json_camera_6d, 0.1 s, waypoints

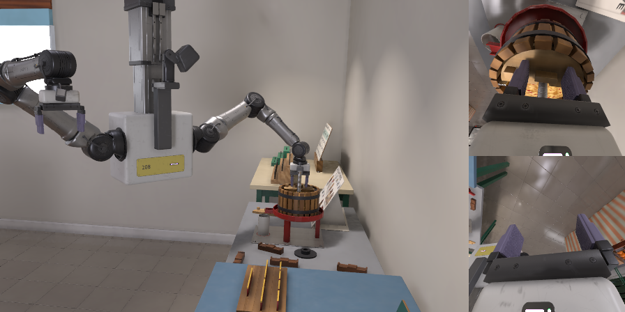R -478 -77 1148, -2 98 18, -81 9 -57, 94. L 320 138 2056, -2 98 17, 99 4 -13, 58. Base. Camera 749, 2 -98 -18
{"right": {"position": [-0.478, -0.077, 1.148], "rotation": [0.581, 0.153, -0.799, -0.813, 0.087, -0.575], "gripper": 0.094}, "left": {"position": [0.320, 0.138, 2.056], "rotation": [0.137, -0.170, 0.976, 0.990, 0.044, -0.131], "gripper": 0.058}, "base": [0.000, 0.000, 0.000]}

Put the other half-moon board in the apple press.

{"right": {"position": [-0.478, -0.077, 1.148], "rotation": [0.581, 0.153, -0.799, -0.813, 0.087, -0.575], "gripper": 0.094}, "left": {"position": [0.319, 0.114, 2.055], "rotation": [0.136, -0.161, 0.978, 0.990, 0.043, -0.131], "gripper": 0.058}, "base": [0.000, 0.000, 0.000]}
